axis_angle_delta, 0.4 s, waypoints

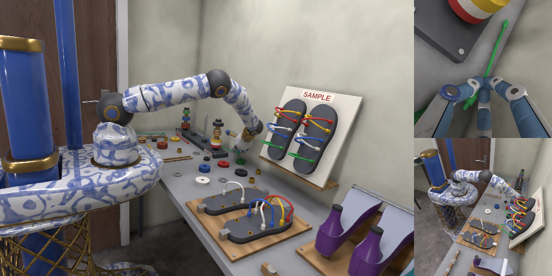R 685 139 43, 22 68 -70, 93 8 37, 1, tips 0 -7 149, 6 4 148, -9 8 149. Base. Camera -59 -765 451, 50 82 -29, 86 -49 9

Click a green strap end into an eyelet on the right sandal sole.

position: 0.0 0.0 8.0; rotation: 0.30 0.70 0.65 0.1; gripper: 6.1; thumb: 0.0 4.0 -3.4; index: -4.2 -2.5 -4.9; middle: 4.4 -2.8 -5.0
base: 0.0 0.0 0.0
